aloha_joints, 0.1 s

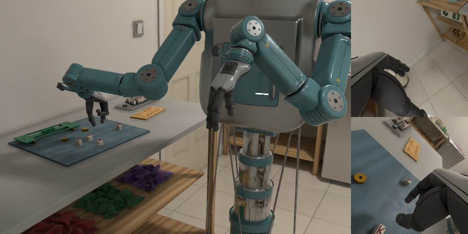R joints 51 2 81 85 -83 -103 100, 221 -552 925, -1 -1 -100, -99 13 0, 15, tips 15 26 124, 16 67 125, 7 43 74. L joints 47 6 -41 113 10 -115 44, 469 55 1106, 0 0 -100, -100 0 0, 96, tips 15 12 123, 21 -106 124, 4 -106 125. Torso joints 416. Base. Camera 1332 414 1406, -83 -47 -31, -49 87 0
[0.823, 0.102, -0.713, 1.979, 0.171, -2.000, 0.776, 1.00, 0.015, 0.012, 0.123, 0.021, -0.106, 0.124, 0.004, -0.106, 0.125, 0.885, 0.027, 1.407, 1.490, -1.456, -1.802, 1.751, 0.15, 0.015, 0.026, 0.124, 0.016, 0.067, 0.125, 0.007, 0.043, 0.074, 0.416, 0.000, 0.000, 0.000]

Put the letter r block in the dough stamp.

[0.825, 0.101, -0.713, 1.980, 0.171, -2.003, 0.777, 1.00, 0.015, 0.012, 0.123, 0.021, -0.106, 0.124, 0.004, -0.106, 0.125, 0.956, -0.026, 1.434, 1.410, -1.487, -1.822, 1.941, 0.15, 0.015, 0.026, 0.124, 0.016, 0.067, 0.125, 0.007, 0.043, 0.074, 0.415, 0.000, 0.000, 0.000]
